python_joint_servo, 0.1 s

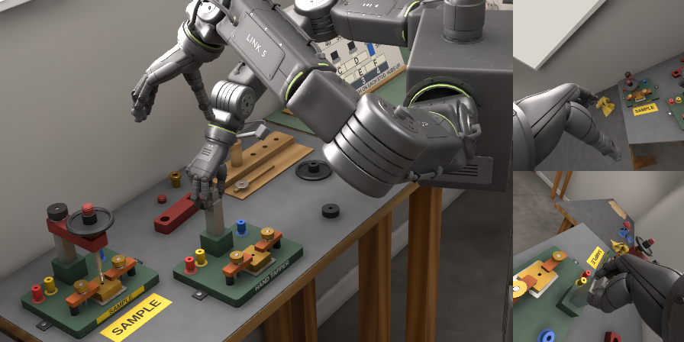R joints 89 27 -107 96 85 -35 5, 511 23 131, 0 1 -100, 40 92 1, 20, tips 12 23 104, 21 56 105, 5 56 105, -9 36 47, -18 35 42. L joints 165 68 -130 113 101 -81 40, 441 311 472, 0 0 -100, -100 0 0, 81, tips 13 10 103, 18 -89 104, 3 -90 105, -11 -90 102, -24 -88 86. Torso joints 798. Base. Camera 3 1350 1010, 26 -83 -50, -96 -26 -7
right.servo_j([1.558, 0.469, -1.869, 1.675, 1.478, -0.612, 0.086])
right.gripper.move(0.020)
right.move_thumb(0.012, 0.023, 0.104)
right.move_index(0.021, 0.056, 0.105)
right.move_middle(0.005, 0.056, 0.105)
right.move_ring(-0.009, 0.036, 0.047)
right.move_little(-0.018, 0.035, 0.042)
left.servo_j([2.879, 1.178, -2.264, 1.972, 1.763, -1.413, 0.697])
left.gripper.move(0.081)
left.move_thumb(0.013, 0.010, 0.103)
left.move_index(0.018, -0.089, 0.104)
left.move_middle(0.003, -0.090, 0.105)
left.move_ring(-0.011, -0.090, 0.102)
left.move_little(-0.024, -0.088, 0.086)
torso.move(0.798)
base.move(0.000, 0.000, 0.000)

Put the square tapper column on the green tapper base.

right.servo_j([1.547, 0.464, -1.872, 1.667, 1.469, -0.604, 0.084])
right.gripper.move(0.005)
right.move_thumb(0.015, 0.056, 0.089)
right.move_index(0.018, 0.038, 0.098)
right.move_middle(0.004, 0.040, 0.098)
left.servo_j([2.880, 1.180, -2.264, 1.974, 1.763, -1.414, 0.697])
